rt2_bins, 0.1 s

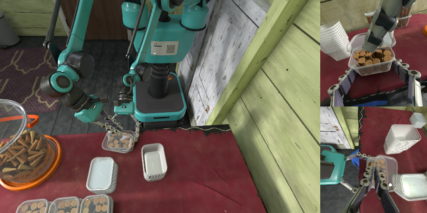R 713 -272 97, 17 57 -81, 96 -28 0, 5. L 716 -258 17, 88 -9 -47, -10 -99 0, 95. Camera 1036 -180 658, -60 12 -79, 11 99 7

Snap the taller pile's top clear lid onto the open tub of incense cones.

0 125 128 125 128 128 133 254 128 128 128 128 128 128 49
